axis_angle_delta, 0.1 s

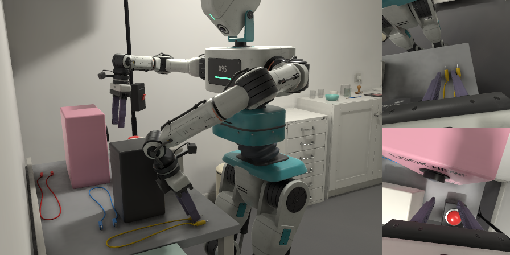R 416 -392 190, 14 1 -99, 1 -100 -1, 70. L 403 205 21, -43 -5 -90, 4 100 -7, 32. Base. Camera 890 1086 520, -47 -85 -23, -87 49 -3

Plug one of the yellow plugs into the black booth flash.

right position: 0.0 0.0 0.0; rotation: 0.82 0.47 -0.33 0.1
left position: 0.0 0.0 -0.3; rotation: 0.17 -0.94 0.30 0.2
base: 0.0 0.0 0.0
